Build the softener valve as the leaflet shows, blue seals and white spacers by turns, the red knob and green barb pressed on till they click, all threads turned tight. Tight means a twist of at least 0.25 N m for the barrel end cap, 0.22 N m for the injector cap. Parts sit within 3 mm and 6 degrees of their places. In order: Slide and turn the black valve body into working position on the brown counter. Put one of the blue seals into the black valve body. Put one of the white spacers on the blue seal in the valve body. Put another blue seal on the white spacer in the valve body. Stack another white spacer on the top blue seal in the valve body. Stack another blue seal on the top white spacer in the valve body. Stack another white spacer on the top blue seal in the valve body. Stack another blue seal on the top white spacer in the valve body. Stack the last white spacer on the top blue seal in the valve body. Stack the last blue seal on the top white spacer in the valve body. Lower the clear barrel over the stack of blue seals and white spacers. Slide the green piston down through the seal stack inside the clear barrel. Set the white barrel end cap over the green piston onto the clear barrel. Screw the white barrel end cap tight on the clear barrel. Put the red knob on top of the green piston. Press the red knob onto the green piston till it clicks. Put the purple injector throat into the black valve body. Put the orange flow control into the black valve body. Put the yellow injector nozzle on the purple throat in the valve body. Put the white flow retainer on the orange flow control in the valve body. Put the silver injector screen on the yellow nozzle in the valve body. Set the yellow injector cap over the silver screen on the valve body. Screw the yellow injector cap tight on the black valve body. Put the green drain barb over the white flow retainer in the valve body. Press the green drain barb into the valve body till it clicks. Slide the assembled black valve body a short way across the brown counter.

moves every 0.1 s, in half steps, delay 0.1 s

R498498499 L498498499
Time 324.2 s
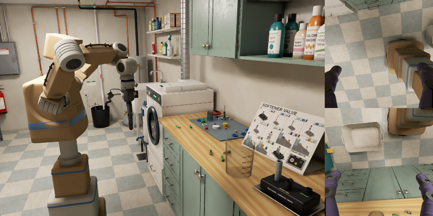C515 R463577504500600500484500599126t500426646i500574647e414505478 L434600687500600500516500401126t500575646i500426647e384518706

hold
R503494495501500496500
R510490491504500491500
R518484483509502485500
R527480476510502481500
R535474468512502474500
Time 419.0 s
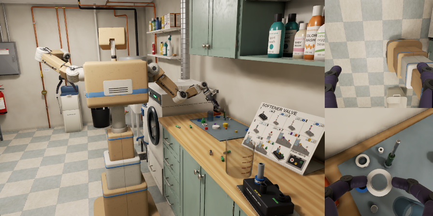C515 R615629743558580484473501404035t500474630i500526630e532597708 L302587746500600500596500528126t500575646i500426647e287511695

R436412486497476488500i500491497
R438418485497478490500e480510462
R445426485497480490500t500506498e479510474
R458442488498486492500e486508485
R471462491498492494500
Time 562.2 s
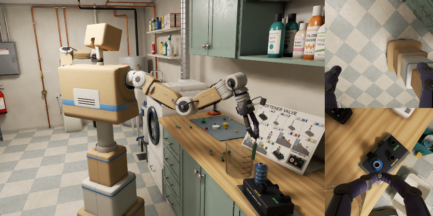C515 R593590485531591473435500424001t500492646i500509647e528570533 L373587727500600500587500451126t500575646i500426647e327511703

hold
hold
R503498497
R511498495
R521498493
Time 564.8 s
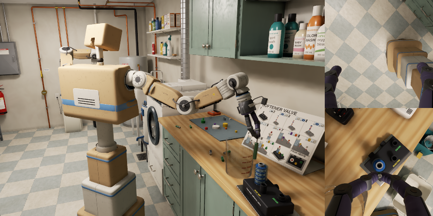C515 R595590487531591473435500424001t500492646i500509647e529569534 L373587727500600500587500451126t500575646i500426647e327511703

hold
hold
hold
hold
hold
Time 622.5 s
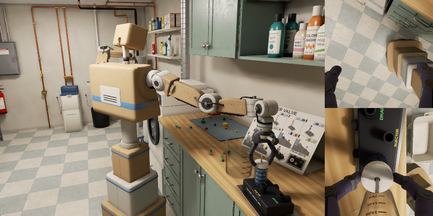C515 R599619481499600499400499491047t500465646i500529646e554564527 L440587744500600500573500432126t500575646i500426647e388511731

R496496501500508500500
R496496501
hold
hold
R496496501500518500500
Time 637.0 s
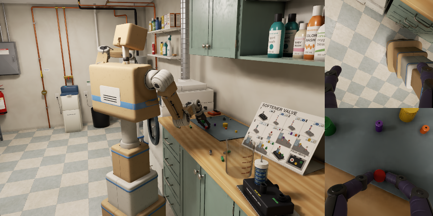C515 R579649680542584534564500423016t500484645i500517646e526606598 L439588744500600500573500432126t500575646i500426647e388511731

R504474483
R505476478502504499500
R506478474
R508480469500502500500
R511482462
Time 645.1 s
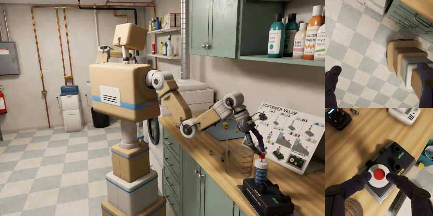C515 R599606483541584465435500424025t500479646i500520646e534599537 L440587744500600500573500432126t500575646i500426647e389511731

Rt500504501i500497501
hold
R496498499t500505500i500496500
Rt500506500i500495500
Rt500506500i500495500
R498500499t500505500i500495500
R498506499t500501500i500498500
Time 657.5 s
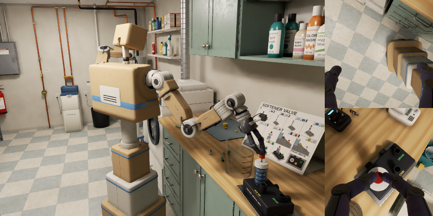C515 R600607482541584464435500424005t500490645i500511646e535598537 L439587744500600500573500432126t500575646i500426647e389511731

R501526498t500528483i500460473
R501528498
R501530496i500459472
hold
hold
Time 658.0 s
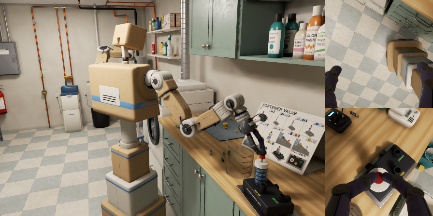C515 R600607481543583463435500424005t500490645i500512646e535599538 L439588744500600500573500432126t500575646i500426647e389511731

hold
Rt500528483i500458471
hold
R501526498t500519489i500468481
R499522498t500502498i500491495
R498512501t500489501i500508500
R496502501t500487502i500511501
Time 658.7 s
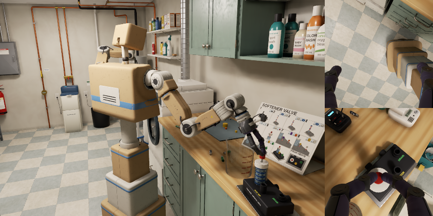C515 R600607481542583464435500424005t500489644i500511645e535599538 L439588744500600500573500432126t500575646i500426647e389511731

R496494501t500485503i500514502
R494488502t500489502i500509501
Rt500498500i500503500
R496498501t500502500i500499500
R498506501
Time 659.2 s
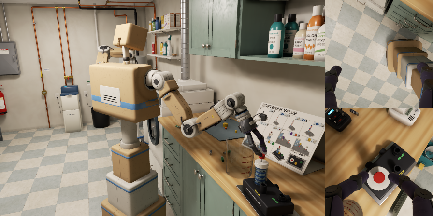C515 R600607482541584464435500424032t500475646i500524646e535598537 L440587744500600500573500432126t500575646i500426647e389511731

R498512499t500502500
R496512499
R496506501
R498500501
hold
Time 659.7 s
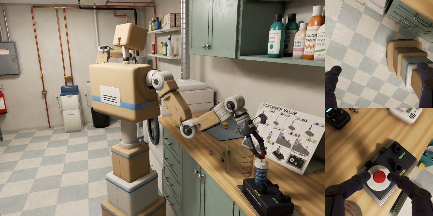C515 R600610482541584465435500424028t500477646i500522647e534600538 L440587744500600500573500432126t500575646i500426647e389511731

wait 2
Rt500506500i500495500
hold
Rt500506500i500495500
Rt500506500i500495500
Rt500504498i500495498
Rt500508496i500488495
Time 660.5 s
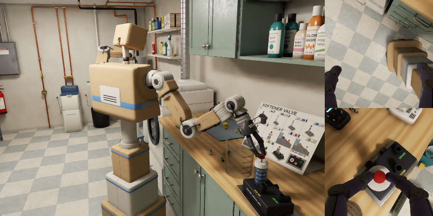C515 R600610482541584465435500424019t500483647i500519647e534600538 L440587744500600500573500432126t500575646i500426647e389511731

Rt500512494i500480491
Rt500513495
Rt500513495i500481492
R496496499
hold
hold
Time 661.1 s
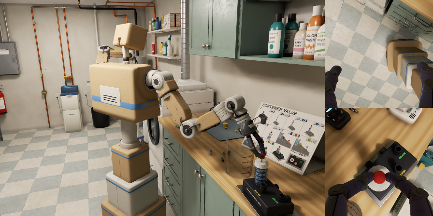C515 R600610482541584465435500424016t500485646i500517646e534600538 L440587744500600500573500432126t500575646i500426647e389511731

R496494501
R496488501
R496482499
R496476499
R496476499
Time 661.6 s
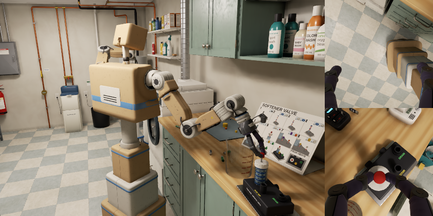C515 R600608482541584464435500424016t500485646i500517646e534599538 L440587744500600500573500432126t500575646i500426647e389511731

R496480501
R496484501
hold
R498490499
hold
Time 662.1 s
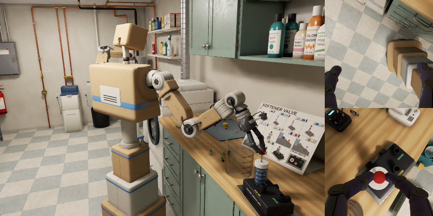C515 R599605482541584465435500424016t500484646i500517646e535598537 L440587743500600500573500432126t500575646i500426647e389511731

R496490501
hold
hold
R496494499
R496498499
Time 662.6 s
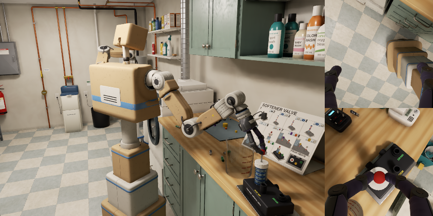C515 R600605482541584465435500424016t500484646i500517646e535598537 L440587744500600500573500432126t500575646i500426647e388511731

R496504501
R496510501
R496516501
R496518501
R496514501
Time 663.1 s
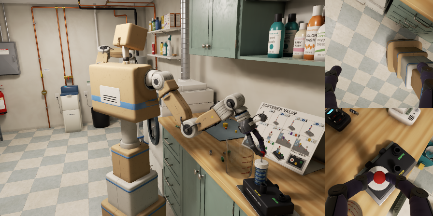C515 R599608482541584464435500424016t500484646i500517646e534599537 L440587744500600500573500432126t500575646i500426647e389511731

R496506499
R496500499
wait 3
Rt500509496i500487495
Rt500503499i500496499
Rt500499500i500501500
Rt500497500i500503500
R498490501t500496500i500505500
R499484502
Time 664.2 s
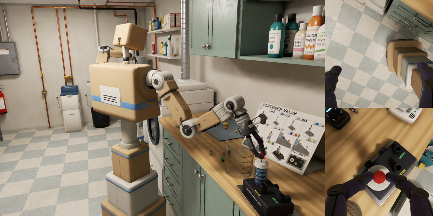C515 R599610482541584465435500424020t500482646i500519646e534600538 L440587744500600500573500432126t500575646i500426647e389511731

R504476507500498500500t500496500i500502500
R510468514500494500500
R520462528500490500500
R525462539502486499500
R524470537502488499500
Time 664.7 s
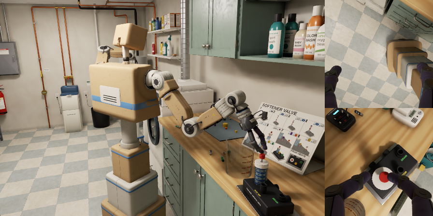C515 R602604485542584466438499422028t500477646i500522646e537597537 L440587744500600500573500432126t500575646i500426647e389511731

R517480527499490498500
R508488514
hold
hold
hold
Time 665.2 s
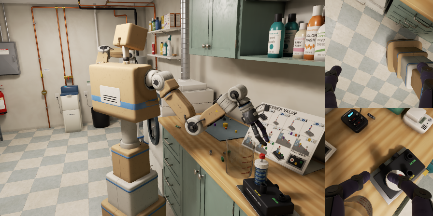C515 R607599491545584469444500417028t500477646i500522646e540596539 L440587744500600500573500432126t500575646i500426647e389511731

B501501502
B502505510
B504511522
R495494503500500500500 B507517534
B509523544
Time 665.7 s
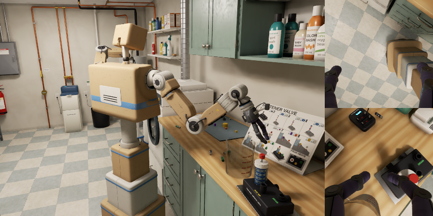C515 R611600501546584472447500415028t500477646i500522646e541596544 L433587746500600500576500435126t500575646i500426647e384511731

B510528554
B511533563
B513536569
B514539575
B514540577
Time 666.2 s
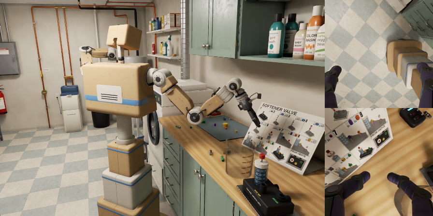C515 R622600557551584482468500405028t500477646i500522646e545596580 L394587756500600500589500453126t500575646i500426647e352511730

B514541580
B514542581
B514541579
B513538574
B512535569
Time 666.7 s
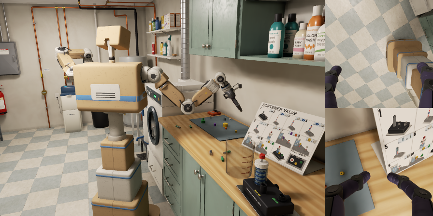C515 R619599629554584498496500400028t500477646i500522646e539596629 L344588755500600500598500481126t500575646i500426647e311511719

B511531560
B510526551
B508521541
B506516531
B503510519
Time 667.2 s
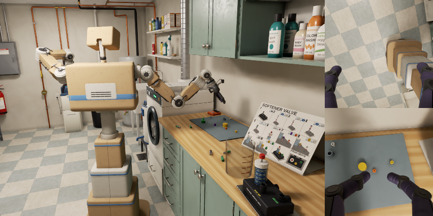C515 R605599676554584508515500401028t500477646i500522646e525596663 L311588746500600500600500500126t500575646i500426647e284511702

hold
hold
hold
hold
hold
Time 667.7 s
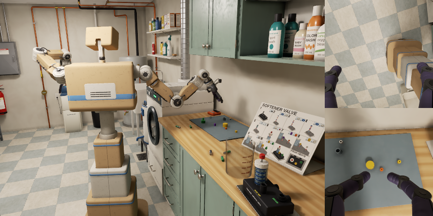C515 R604600681554584510518500402028t500477646i500522646e523596668 L308587744500600500600500502126t500575646i500426647e280511699

hold
hold
hold
hold
hold
R495510505500498500500
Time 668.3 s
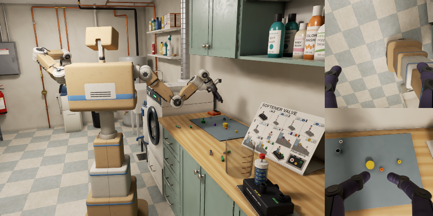C515 R603600681554584510518500402028t500477646i500522646e523596668 L308587744500600500600500502126t500575646i500426647e280511699

R493528514500496500500
R491554527500492500500
R487576538500488500500
R483592546500488500500
R483596546500488500500
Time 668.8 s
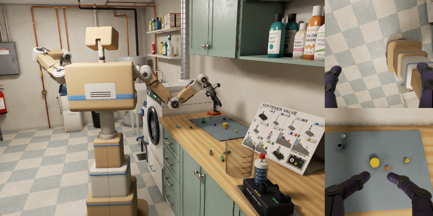C515 R602611687553584512523500403028t500477646i500522646e517600671 L308587744500600500600500502126t500575646i500426647e280511699

R484596543501488498500
R487590537501488498500
R490568525
R493544514500496500500
R497520505
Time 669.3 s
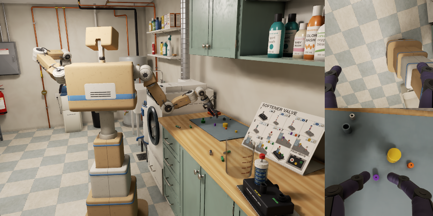C515 R599635698552584517532500405028t500477646i500522646e506607675 L308588744500600500600500502126t500575646i500426647e280511699

hold
R498498499
hold
Rt500501500
R499504496t500505499i500495499
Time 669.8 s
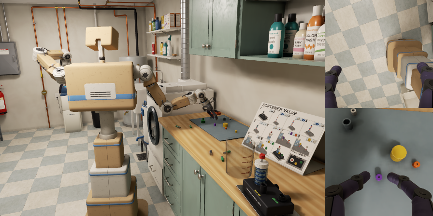C515 R598638699551584518533500406028t500477646i500522646e504608676 L308587744500600500600500502126t500575646i500426647e280511699

R499516498t500502500i500498500
R499530498t500505498i500493498
R499538498t500499501i500500501
R499538498i500501501
R499530498t500498501
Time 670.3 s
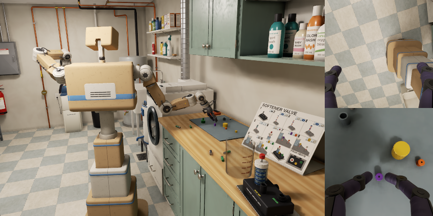C515 R598644699551584518533500406019t500481645i500517645e503608676 L308588744500600500600500502126t500575646i500426647e280511699

R499518498
R498508499
hold
hold
hold
